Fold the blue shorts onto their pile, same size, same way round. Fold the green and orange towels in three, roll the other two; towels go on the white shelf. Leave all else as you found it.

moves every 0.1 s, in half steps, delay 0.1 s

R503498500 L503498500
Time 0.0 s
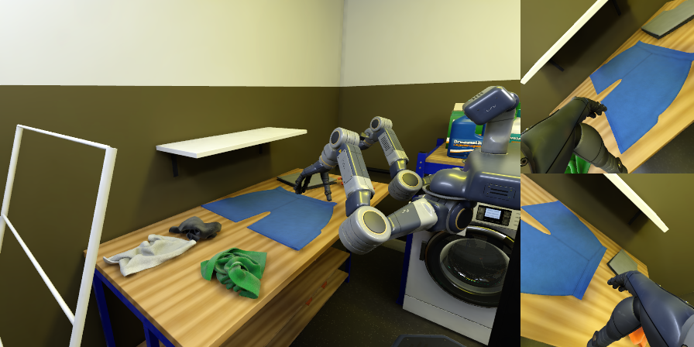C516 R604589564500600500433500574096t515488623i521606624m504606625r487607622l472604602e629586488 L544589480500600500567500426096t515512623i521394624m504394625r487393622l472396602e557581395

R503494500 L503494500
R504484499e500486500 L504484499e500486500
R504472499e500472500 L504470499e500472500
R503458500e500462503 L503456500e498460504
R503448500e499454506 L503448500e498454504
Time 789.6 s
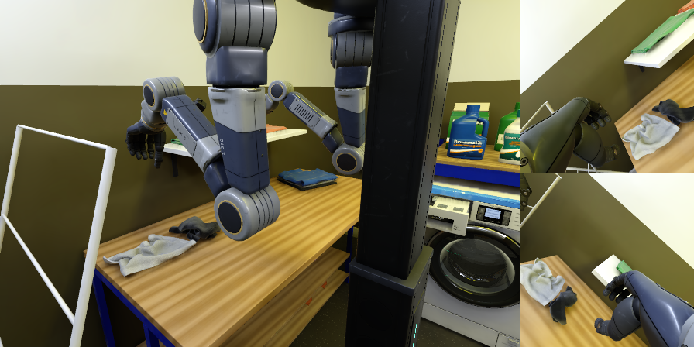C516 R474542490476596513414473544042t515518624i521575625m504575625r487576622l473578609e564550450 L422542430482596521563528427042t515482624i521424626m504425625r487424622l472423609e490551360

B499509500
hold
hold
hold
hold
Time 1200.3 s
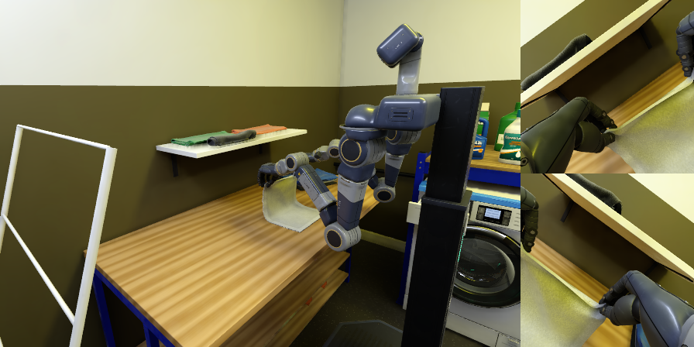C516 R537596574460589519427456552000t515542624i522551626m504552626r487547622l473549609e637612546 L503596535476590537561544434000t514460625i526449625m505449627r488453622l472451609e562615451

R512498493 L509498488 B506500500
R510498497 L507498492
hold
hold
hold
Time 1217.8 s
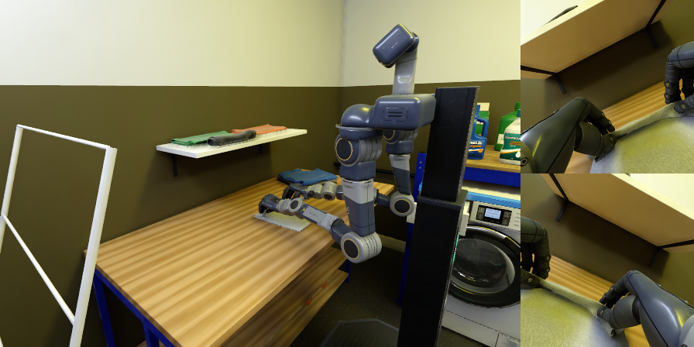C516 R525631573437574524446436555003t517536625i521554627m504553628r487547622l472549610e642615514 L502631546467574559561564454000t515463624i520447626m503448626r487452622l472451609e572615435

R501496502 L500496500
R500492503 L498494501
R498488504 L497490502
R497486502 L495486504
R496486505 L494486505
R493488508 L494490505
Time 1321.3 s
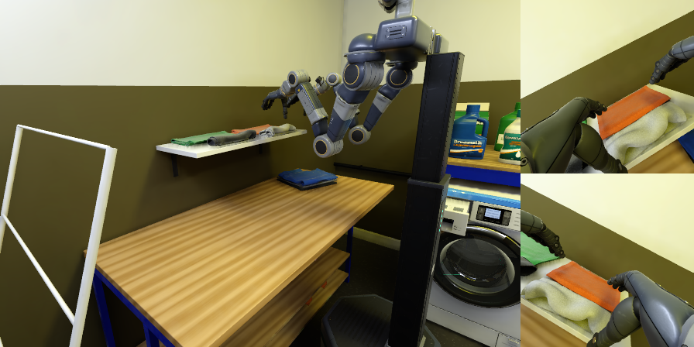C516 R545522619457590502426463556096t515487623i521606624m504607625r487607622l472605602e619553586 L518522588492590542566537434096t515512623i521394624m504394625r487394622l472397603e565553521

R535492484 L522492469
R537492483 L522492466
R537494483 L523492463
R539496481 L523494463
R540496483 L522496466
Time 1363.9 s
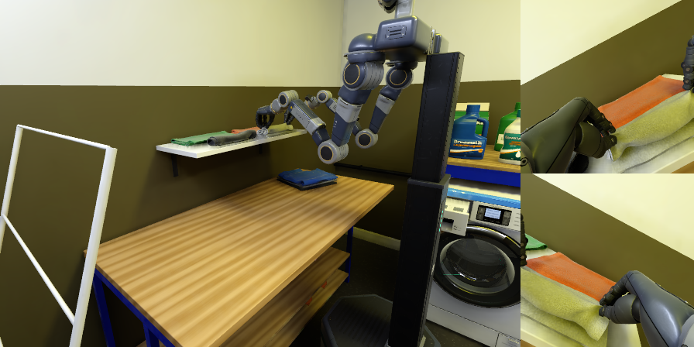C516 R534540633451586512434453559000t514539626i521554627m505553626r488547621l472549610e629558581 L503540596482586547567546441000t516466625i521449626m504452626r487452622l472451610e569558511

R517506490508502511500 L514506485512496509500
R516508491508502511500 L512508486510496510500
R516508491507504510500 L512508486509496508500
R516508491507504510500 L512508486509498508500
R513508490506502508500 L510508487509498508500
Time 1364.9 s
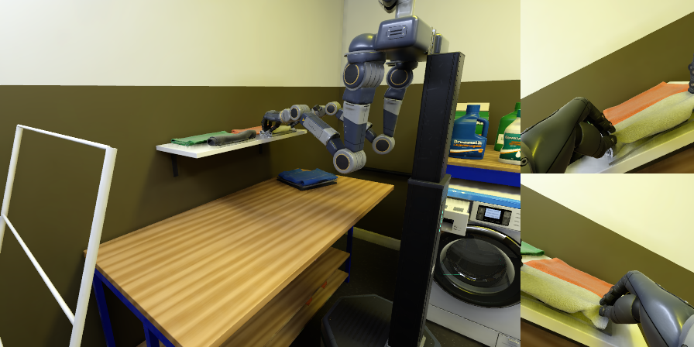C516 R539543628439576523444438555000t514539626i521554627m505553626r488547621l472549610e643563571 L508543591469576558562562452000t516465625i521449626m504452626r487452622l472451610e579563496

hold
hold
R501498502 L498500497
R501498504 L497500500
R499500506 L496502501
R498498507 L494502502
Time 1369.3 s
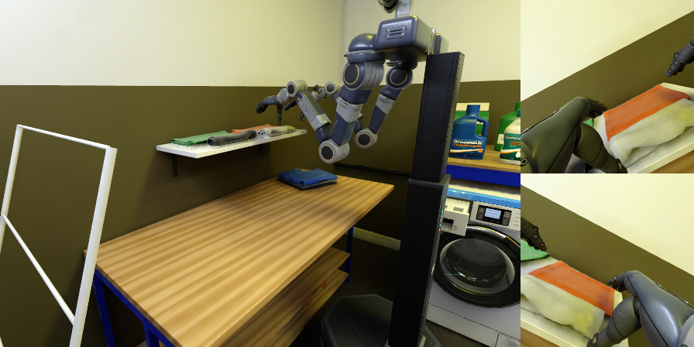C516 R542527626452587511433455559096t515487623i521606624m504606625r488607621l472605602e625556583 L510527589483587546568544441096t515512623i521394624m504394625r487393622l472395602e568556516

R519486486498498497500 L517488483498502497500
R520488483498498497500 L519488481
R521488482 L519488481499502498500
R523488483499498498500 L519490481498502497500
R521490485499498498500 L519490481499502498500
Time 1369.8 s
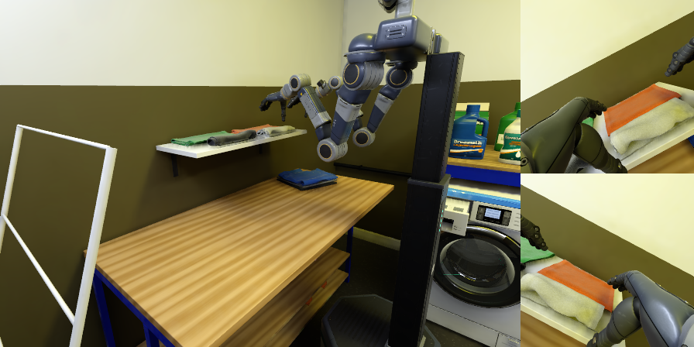C516 R548523622454588508430458559096t515487623i521606624m504606625r488607621l472605602e624556584 L515524584486589544568541439096t515512623i521394624m504394625r487393622l472395602e568556517

R522492486499498498500 L519490481499504498500
R524492485499498498500 L520490480
R525492484499498498500 L519490479499502498500
R526492481499498498500 L519492479499502498500
R526492481498498497500 L519492479499502498500
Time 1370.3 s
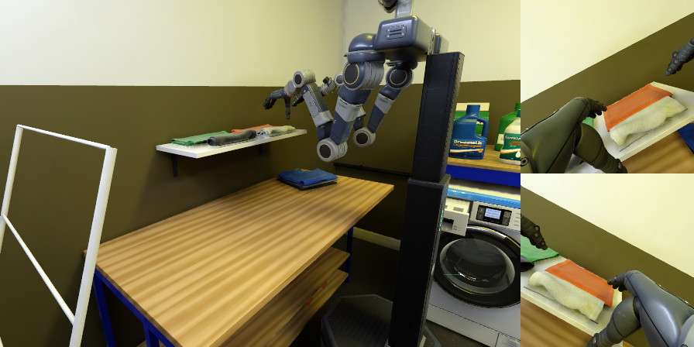C516 R554521618455589506429460558096t515487623i521606624m504606625r488607621l472605602e624556584 L520521579488589544567540437096t515512623i521394624m504394625r487393622l472395602e568556517

R527494483496496498500 L521494477499502498500
R528494484 L522496476499502498500
R528496484499498498500 L523496478498502497500
R528496484 L522496479
R525498484499498498500 L517496480499502498500
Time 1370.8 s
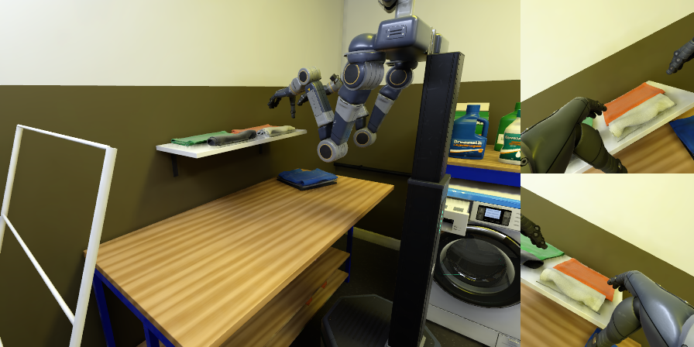C516 R561520614456590504427462557096t515487623i521606624m504606625r488607621l472605602e625556583 L525520573491590543566537435096t515512623i521394624m504394625r487393622l472395602e568556516

R520498487 L515498484
R516498491 L512498486500502500500
hold
R503500498
L502500499
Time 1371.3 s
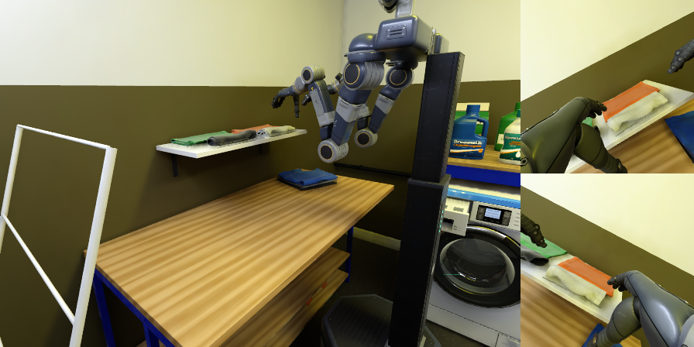C516 R565520612457590503426463556096t515487623i521606624m504606625r488607621l472605602e626557583 L528520570492590542566537434096t515512623i521394624m504394625r487393622l472395602e568556515

hold
hold
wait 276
R497498500499500498500t500507502i500498501m500498500r500497500l500498501 L500498503499500498500t500493501i500505501m500503500r500502500l500502501
R490498503t500517502i500490501m500489500r500489500l500492504 L496498508t500484501i500515501m500512500r500511500l500508504
R483500507498500497500t500516501i500489501m500488500r500488500l500492504 L491500514498500497500t500485501i500515501m500513500r500511500l500508504
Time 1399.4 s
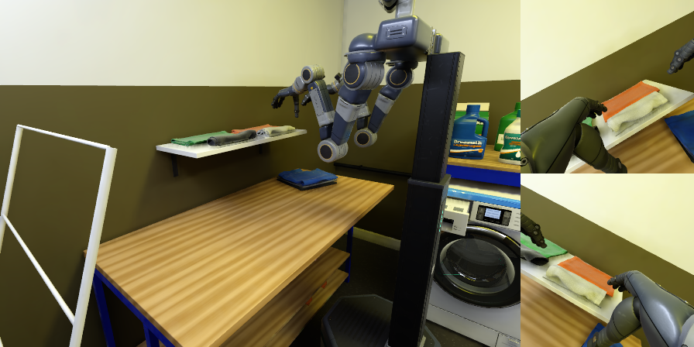C516 R563520612458591502426464557091t515495625i521601625m504602625r488602622l472601604e625556584 L528520571492591542566536434089t515504624i521402625m504399625r487398622l472399604e568556516

R480500510496500495500t500511500i500488500m500488500r500488500 L487500517495500496500t500487500i500512500m500513500r500511500
R478500511498498497500t500510500i500489500m500488500r500488500l500494503 L487500520496500498500t500487500i500512500m500512500r500511500l501506503
R477502509499498496500t500512500i500488500m500488500r500488500l500487503 L485502521496500498500t500486500i500512500m500512500r500511500l501513503
R477502509498500494500t500512500i500489500m500488500r500488500l500482502 L487502520495500496500t500487500i500512500m500512500r500511500l500518502
R477502509496500495500t500510500i500488500m500488500r500488500l500486501 L486502518496500495500t500490500i500511500m500512500r500512500l500514501
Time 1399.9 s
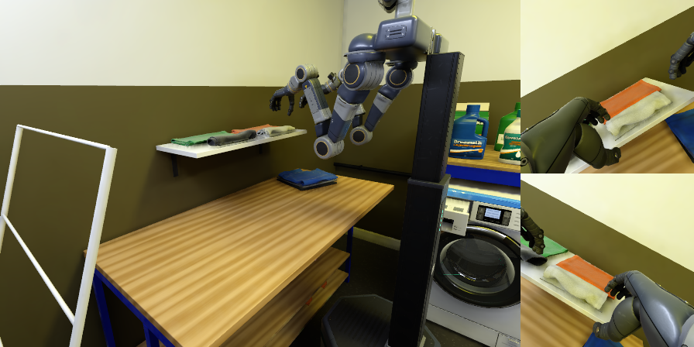C516 R557521615462593500424469557051t515515625i521581626m504582625r488581621l472583609e620553587 L524521577495593537567531432046t515482624i521423625m504420625r487417622l473417609e565553521

R477502512496500495500t500509500i500488500m500488500r500489500l500489500 L486504518496500495500t500498500i500505500m500510500r500512500l500510500
R478504511t500505499i500497499m500498499r500495500l500496500 L486504518496500498500t500499500i500504500m500505500r500505500l500505500
R478506511498500497500t500500499i500497500m500497500r500498500 L486506518496500498500t500498500m500503500r500505500l500504500
R480506510496500495500t500503499i500497500m500498500r500498500l500499500 L486506518495500496500i500503500m500501500
R480506510498500494500t501514497i499490498m500494499 L486506518495500496500t501488497i500507498m500503499l500501500
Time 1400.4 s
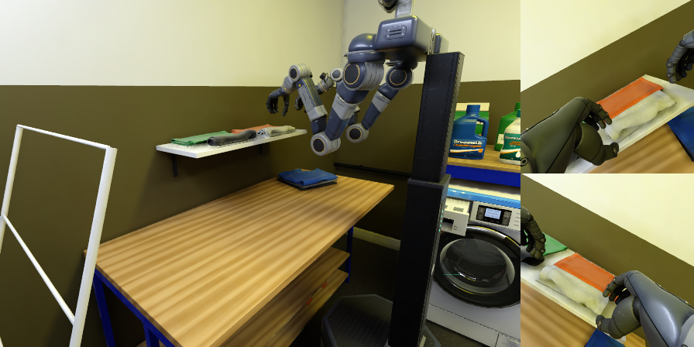C516 R551522619466594496422475558033t515523624i521571625m504571625r488571622l472574609e616550589 L519522582499594533568525431032t515477624i521431625m504430625r487429622l472428609e562550525

R480506510498500494500t500501500i500498500m500499500 L487506517498500497500t500497500i500502500m500501500
R480506510496500495500t501509498i500495499m500496499 L487506517498500497500t500502500i500498500
R481508511498500497500t499493502i500504501m500501501 L487508517495500496500t500505501i500496501m500499501
R483508510498500497500 L488508514495502496500
R483508510498500494500i500504501 L488508514496502498500
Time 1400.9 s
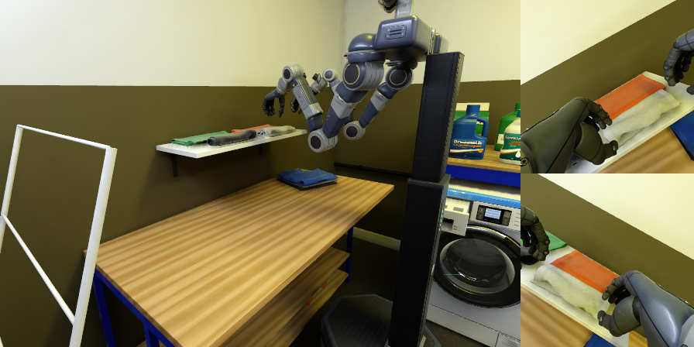C516 R545525622471596494421480558027t515526624i521568625m504569625r488570621l472573609e613548591 L515525587503596529568519429030t515476624i521431625m504430626r487430622l472428609e560548527

R483508510498500494500t500498500 L488510514496500498500
R483510510498500497500 L489510516495500496500
R484510509498500497500 L488508514496500495500
R486510511496500495500 L488510514498500497500
R486510511496500495500 L488510514496500498500
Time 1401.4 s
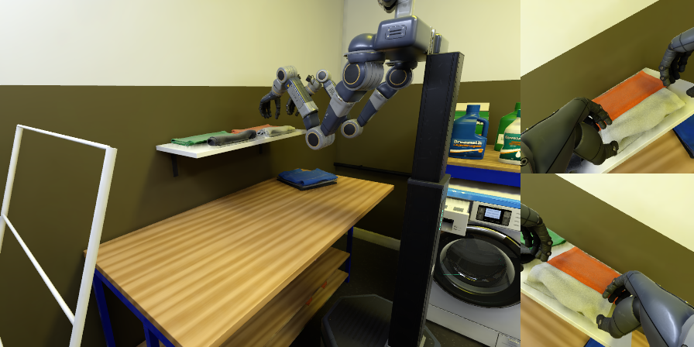C516 R540528626476597491420486559030t515524624i521570626m504570626r488570621l472573609e611546593 L511528592506597525569514429030t515476624i521431625m504430626r487430622l472428609e558545529

R486510511498500494500 L490510513495500496500
R486510511499500496500 L490510513495500496500
R487510510498500497500 L490512513496500498500
R487510510498500497500 L487512512498500497500
R486512511498500497500 L487512512498500497500
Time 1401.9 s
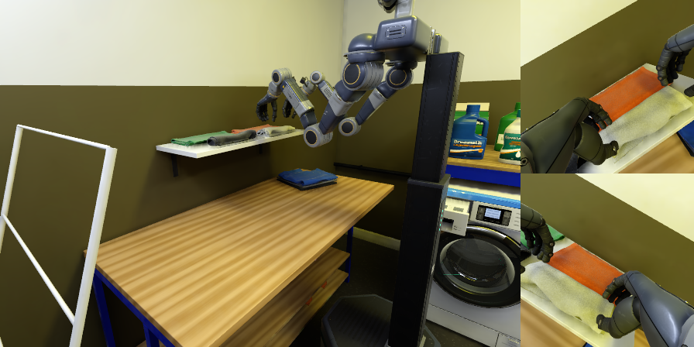C516 R536531629481597488420491559030t515524624i521570626m504570626r488570621l472573609e609543594 L508531596510597521569508428030t515476624i521431625m504430626r487430622l472428609e556543531

R486516511498500497500 L487514512
R487518512 L487518510499500498500
R490518510499498498500 L489520508498500497500
R492520506498498497500 L492520506
R495520504 L497520502497502500500
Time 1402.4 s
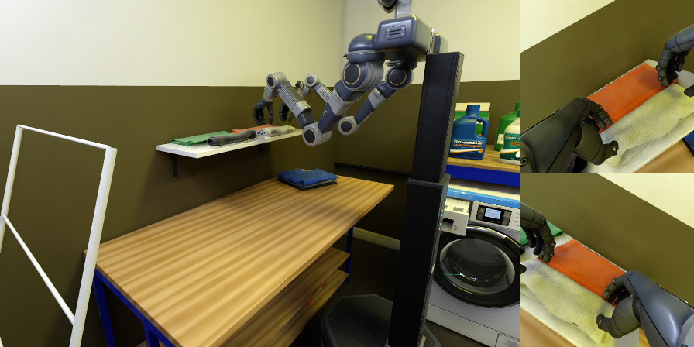C516 R532537632484598486419495558030t515524624i521570626m504570626r488570621l472573609e608542595 L504537599512598519569505428030t515476624i521431625m504430626r487430622l472428609e555543531

R498520501499500498500 L500522500496502498500
R502522499498500497500 L502522499
R503524498499500496500 L502522499498500497500
R502524499499500496500 L502522499
R502522499 L502520499499500498500
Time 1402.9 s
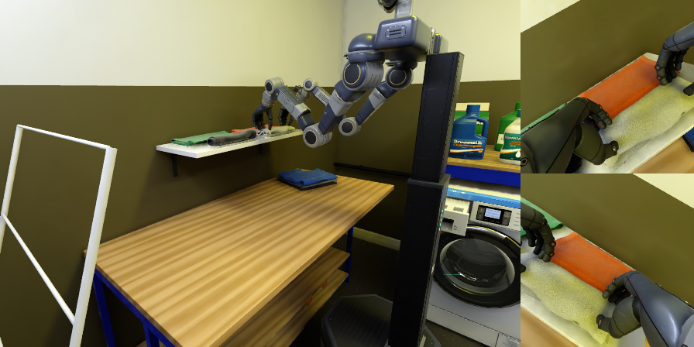C516 R532543632487598484419499558030t515524624i521570626m504570626r488570621l472573609e610544594 L504543599514598516568502427030t515476624i521431625m504430626r487430622l472428609e556544530

R502516499499498498500 L502516499499500498500
R502512499 L502512499
L502510499497500500500
Lt499501501m500499500
Rt500499501
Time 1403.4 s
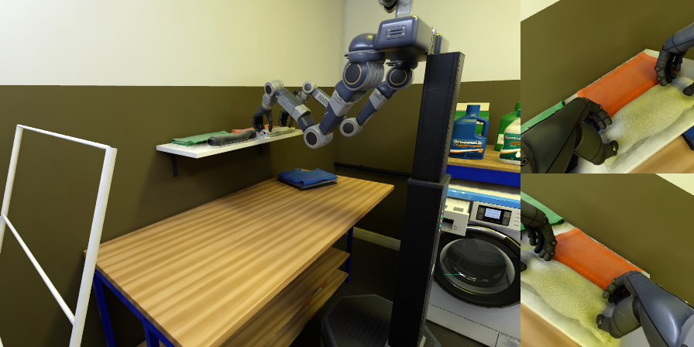C516 R532546632488598484418499557030t515525624i521570626m504569625r488570621l472573609e610545594 L504545599515598515568501427030t515475624i521431625m504431625r487430622l472428609e556544529

hold
Rt500503500i500495500m500496500r500496500l500496500 Lt500496500i500504500m500504500r500505500l500504500
Rt500506500m500495500r500495500l500495500 L500504497t500494500i500505500l500505500
R502500499i500494500m500495500r500495500l500495500 L500502497t500494500i500505500m500505500r500505500l500505500
R502498499t500505500i500494500m500495500r500495500l500494500 L502498499500500500500t500494499i500506500m500505500r500505500l500505500
Rt500506500i500494500m500495500r500495500l500494500 L502498499t500493499i500506500m500505500r500505500l500506500
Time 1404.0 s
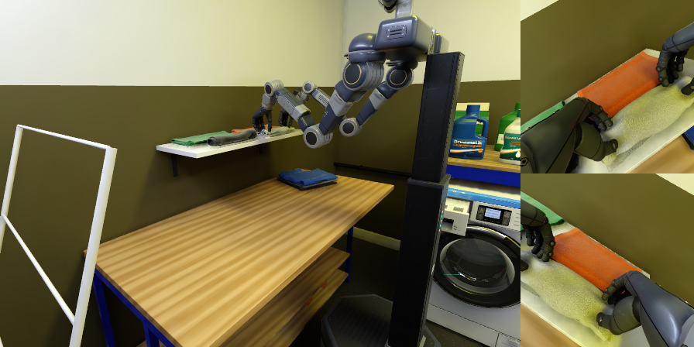C516 R531545632488598484418499557021t515528625i521563626m504564625r488564622l472566609e610544594 L504545599515598514568501427021t515472625i521436626m504436625r488436622l472434609e556544530

R502498499501502502500t500507500i500493500m500495500r500495500l500494500 L503496498i500506500m500505500r500506500l500506500
R503496498t500508499i500493499m500494499r500495500l501494500 L503496498503500500500t500494500i500507500m500506500r500506500l500506500
Rt500509499i500492499m500494499r500495500l501494500 Lt500493499i500508499m500506499r500506500l500506500
Rt500509499i500492499m500494499r500495500l500494500 L503500498500500500500t500498499i500509499m500507499r500506500l500506500
Rt500504499m500494499r500495500l500494500 Li500509499m500508499r500506499l500506500
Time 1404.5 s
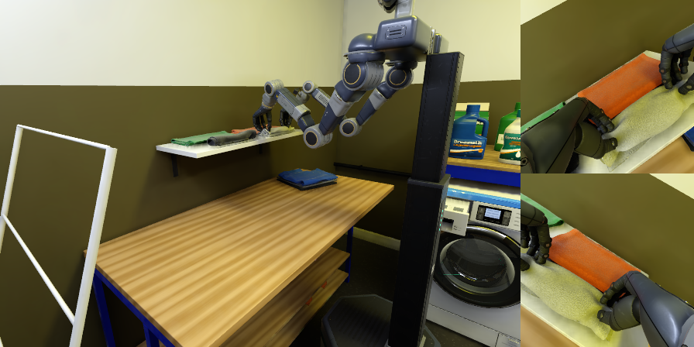C516 R532545632487598484418498558008t515534626i521556626m504559626r488556622l472556610e610545594 L504544599515598515568501427013t515470625i521444626m504440627r487445622l472444610e556544529

Rt500502499i500492499m500494500r500495500l500494500 L502500499i500508499r500507499l501506500
Ri500492498m500493499r500494500l500495500 Li499508498m500508499r500506499l501505500
Rm500493499r500494500 Lm500508498r500505500
Rm500492499 Lm500509498
Rm500493499 L502500496t500486497i499506498m501505497
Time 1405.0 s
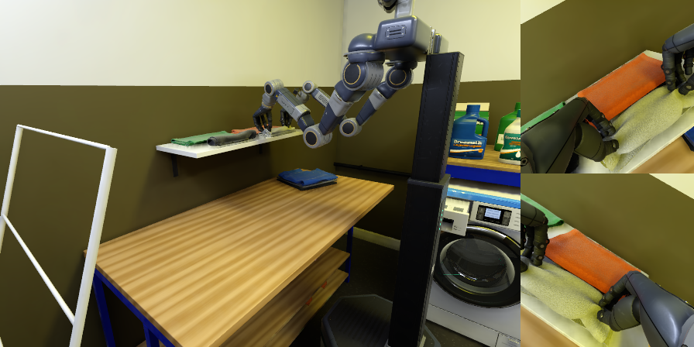C516 R531545632487598484418498558004t516532626i522549625m504552627r488548622l472549610e610545594 L504544599515598515568501427010t516474625i521450625m503447627r487452622l473451610e556544530

Rt500514496i499495498m501497498 Lt500475492i499511495m501508495
Rt501525492i498489496m501495496 Lt502466487i498517492m501510494
Rt503534486i497483493m501491495 Lt501468487
R502500499t503533486 Lt501469488
hold
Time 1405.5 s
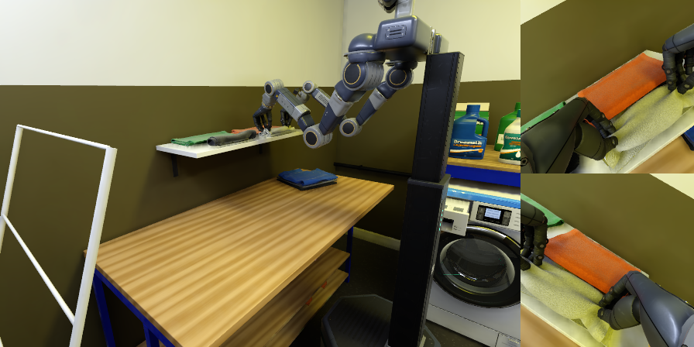C516 R531545632487598484418499558000t516535625i522549625m504550626r488547622l472549610e610545594 L504544599515598515568501427004t517468625i522450626m504449626r487453622l473451610e556544529

Rt503533486i497483492m501491495
Lt501469487i497519491m501510495
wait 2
R502498499 L502498499501500502500
R502496499501500502500 L500496497
R502492499502500503500 L500494497502500503500
R503490498504502505500 L500492497504498505500
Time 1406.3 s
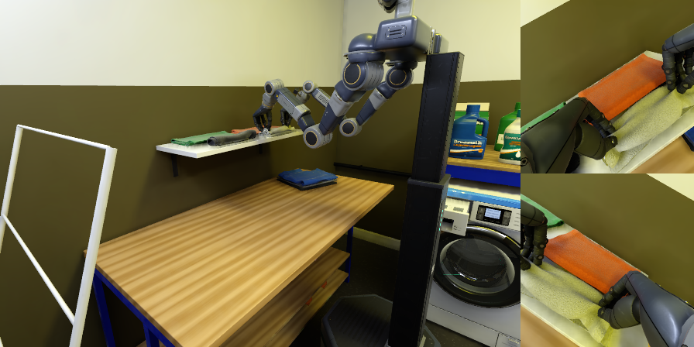C516 R531544632486598485418497558000t516536625i522550626m504551626r488547622l472549610e610545594 L504543599513598516568503427004t517468624i521449626m503449626r487453622l473451610e556545529

R503488498504502505500 L502490496505498504500
R502486499504500505500 L502488496505498504500
R503486500505500506500 L500486497505498504500
R503486500503502508500 L500488500505500506500
R501488502502502506500 L500488500505500506500
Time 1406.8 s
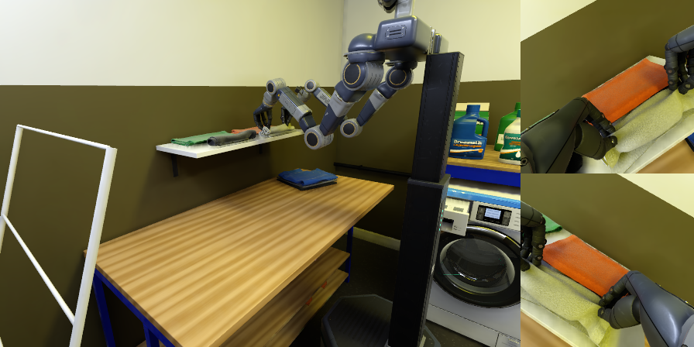C516 R531541633481597488420491559000t516536625i522550626m504551626r488547622l472549610e611546593 L503541599509597521569509428004t517467624i521449626m503448626r487453622l473451610e557546528

R501488502504502505500 L499486498505498504500
R501488502505502506500 L497488500505498504500
R500488503504502505500 L497490500505498504500
R501492502502500503500 L499492498504498505500
R501494502502500503500 L499492498502500503500
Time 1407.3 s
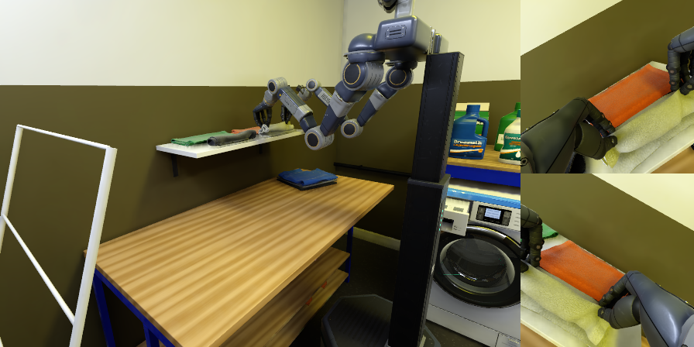C516 R531538634476597491421486559000t516536625i522550626m504551626r488547622l472549610e611546593 L503538600505597525570515430004t517467624i521449626m503448626r487453622l473451610e557546528

hold
hold
hold
R502496499501500502500 L499496496501498502500
R502492499502500503500 L499492496502498503500
R503490500502502503500 L499490498504500505500
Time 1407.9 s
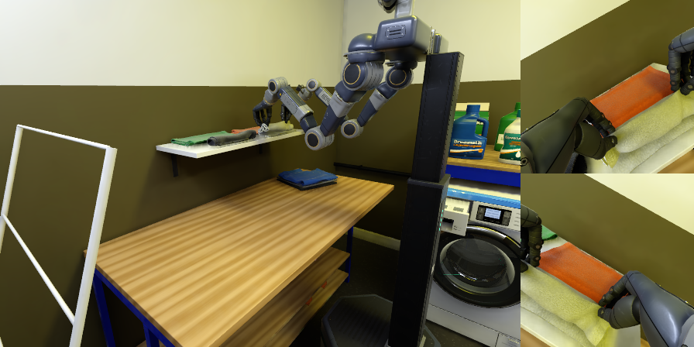C516 R530537634474596493421483559000t516536625i522550626m504551626r488547622l472549610e612546593 L502537600504596526570517430004t517467624i521449626m503448626r487453622l473451610e558546528

R501490502504502505500 L499490498505500504500
R500490503505502506500 L496490498505498504500
R498490504505502506500 L494490499506498505500
R498492504505502506500 L494492502506498505500
R499494506505502506500 L494492502506498505500
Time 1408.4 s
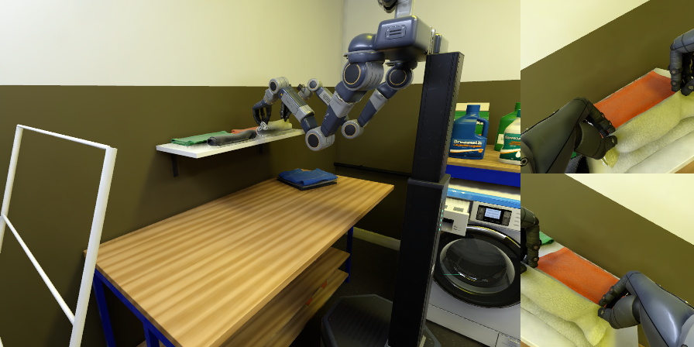C516 R529535635469595497423477560000t516536625i522551626m504551626r488547622l472549610e612547592 L501535601499595531569523432004t517467624i521449626m503448626r487453622l473451610e558547527

R498494507506502508500 L494494502506498508500
R496494505506502508500 L494496502506498508500
R498498504504502505500 L496498501506498505500
R498498504502502503500 L496498498505498504500
L496498498
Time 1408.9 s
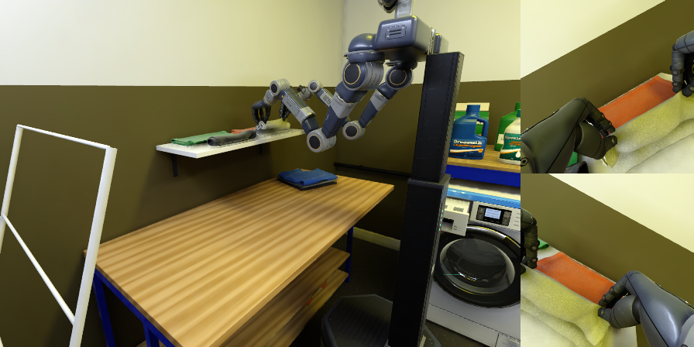C516 R527534637464593501426470560000t516536625i522551626m504551626r488547622l472549610e613548591 L499534602494593536569530434004t517467624i521449626m503448626r487452622l473451610e559548526

R503500500503500500500
hold
hold
R504502499501502502500 L502502496501498502500
R506506498504502505500 L502506493504498505500
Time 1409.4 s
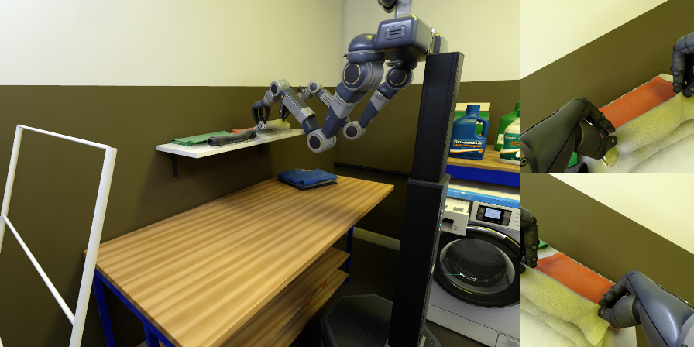C516 R527535637463593502426469560000t516536625i522551626m504551626r488547622l472549610e614549591 L499534603493593537569531435004t517467624i521449626m503448626r487452622l473451610e560549526

R508510494505502506500 L506510491506498505500
R510512493506502508500 L507512490508498507500
R513510490506502508500 L509510488508496507500
R514510489506502508500i497481491 L512508486508496507500
R516508488507502510500 L514508485509498508500
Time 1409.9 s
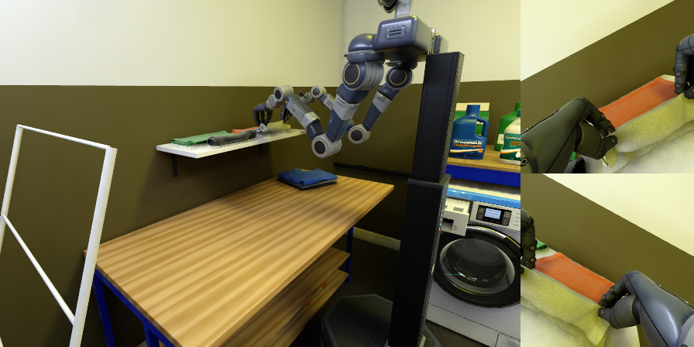C516 R529537635457590507430461559000t516537625i522551626m504551626r488547622l472549610e620554586 L501537601487590542569539438004t517466624i521448626m503448627r487452622l473451610e564554519

R519506486507502510500 L514506482509498508500
R519506486506502508500 L516506481508496507500
R518506487506502508500 L514506482508496507500
R518506487504504509500 L515506484506498508500
R519508489504504509500 L515506484506498508500
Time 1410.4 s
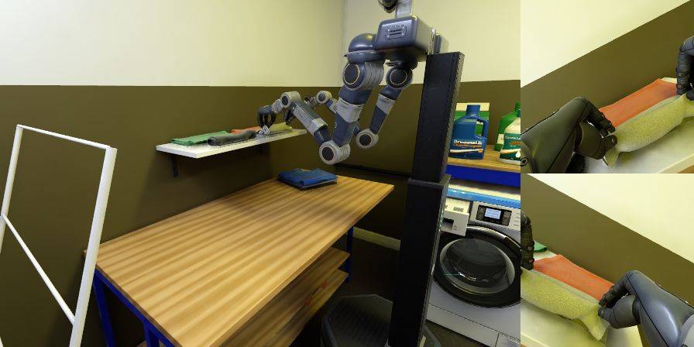C516 R533539632449585513435452558000t516537625i521551626m504551626r488547622l472549610e629558580 L505539597480585548567548443003t517466624i521448626m503448627r487452622l473451610e570558511

R519508489506502508500 L514506485508498507500
R518506487506502508500 L514506485508498507500
R518508487506502508500 L514508482508496507500
R518510487506502508500 L515510484509496508500
R516510488507504510500 L514510485509498508500
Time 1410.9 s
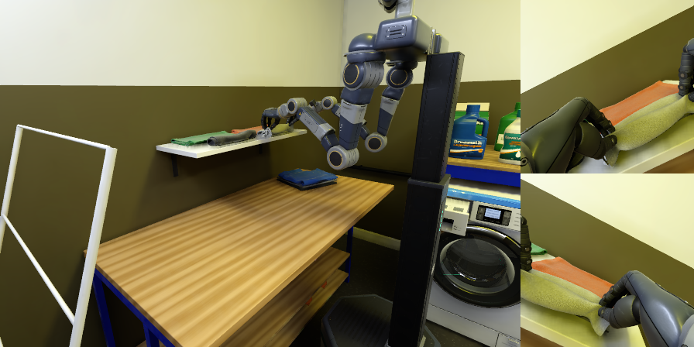C516 R537541628443580519440444557000t516537625i521551626m504551626r488547622l472549610e638562574 L509541594473580554564556448003t517466624i521448626m503447627r487452622l473451610e576562502

R517510490507504510500 L514510485508498507500
R516512491506502508500 L512512486508496507500
R514512492505502506500 L509512488506498508500
R511508494505502506500 L507510490504498505500
R508506497 L504508492502498503500
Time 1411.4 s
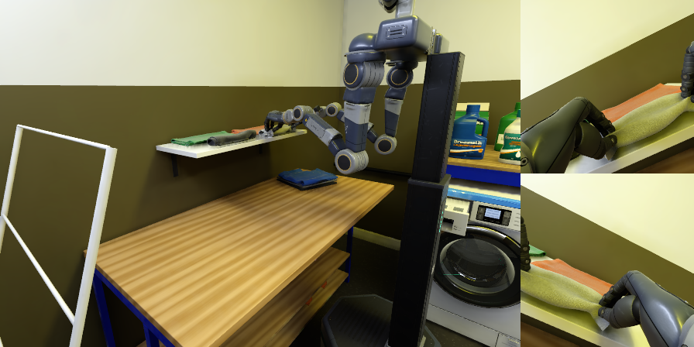C516 R540544626438574524445436555000t516537625i521552626m504551626r488547622l472549610e646563569 L511543592468574559561563453003t517466624i521448626m503447627r487452622l473451610e581563494

R506506498 L502508493
hold
R503500500
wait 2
R501500502 L498504497
R501500504 L496504498
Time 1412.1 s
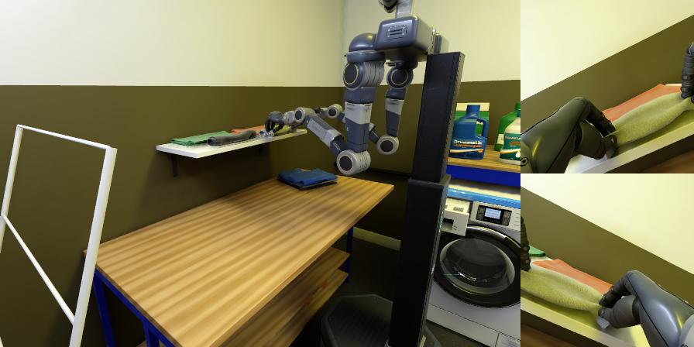C516 R540544626437574524446436554000t516537625i521552626m504551626r488547622l472549610e647563569 L512544592467574559561565454003t517466624i521448626m503447627r487452622l473451610e581563492

R498500507 L494504502
R496500508 L492504503
R496500508 L490502503
R494500509 L489502506
R494500509 L491504504
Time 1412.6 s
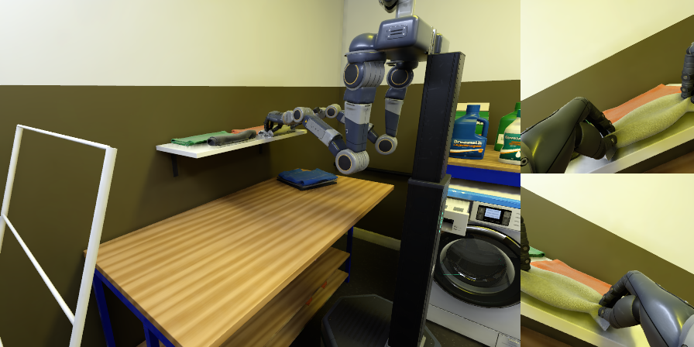C516 R538544627437574524446436554000t516537625i521552626m504551626r488547622l472549610e645563570 L510543593467574559561564454003t517465624i521448626m503447627r487452622l473451610e580563495

R496500508 L492504503
R498500507 L494504502
R499500506 L494504499
L496502498
hold
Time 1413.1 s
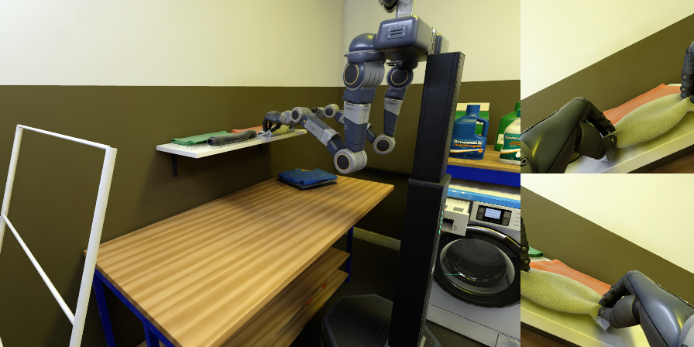C516 R537544628437574524446436554000t516537625i521552626m504551626r488547622l472549610e643563571 L509543594467574559561564454003t517465624i521448626m503447627r487452622l473451610e579563496

L499504498
hold
Lt501472488
R504498499t501521491i499488495m500497497r499505500l499504500 L499500496499500498500t500480493i499513495m502505496r500496500l499495500
R504496499498500497500t500503497i500504499m500508499r500510500l499510501 L501498494498500497500t499496498i500495500m501494498r500487500l497485501
R506496501496500495500t499491500i499514500m500512499r499522502l499517501 L502498496495500496500t498507500i500487499m501487499r500485500l500481500
R506494501498500497500t499488500i499518500m500515499r500516500l501517500 L502496496495500496500t497510501i500485500m500488499r501489499
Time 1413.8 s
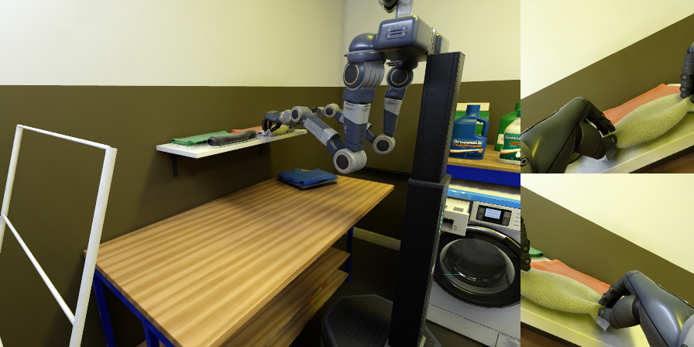C516 R537544628438575524445437555003t516538624i522555626m504556625r487555622l471557610e642563572 L509543594468575558562563453007t517465623i521444627m504442626r487444622l471441610e579563497

R505494496498498497500t499487501i499513499m500510500l501510499 L504494495498502497500t497510501i500488498m500491499r501491499
R504492495496498495500t500495500i500504499m500504500l501504499 L505492496498502497500t499505500i500495499m500497499l500497499
R504494495t500499500i500499500 L505492496496502498500t500501500i500500499
R505494496498500497500i500498500 L505494496495502496500t500499500m500501500l500499500
R505494496496498495500 L505494496496500495500t500499500
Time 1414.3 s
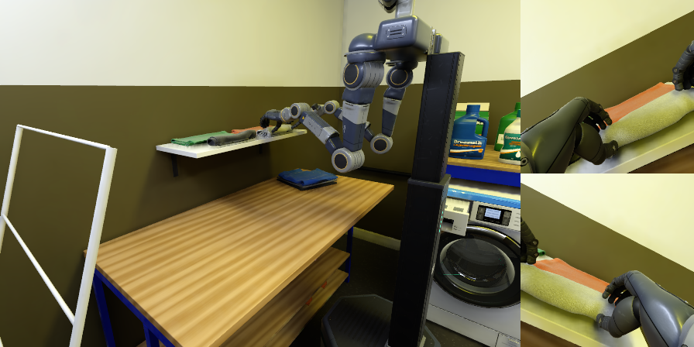C516 R538542628441578521442441556027t515526624i521568625m504567625r487568622l472570609e641562573 L509542593471578556563559450029t515475624i521432625m504432625r488432621l472430609e578562499

R505494496496498495500 L503492498498500497500
hold
L502498496
hold
hold
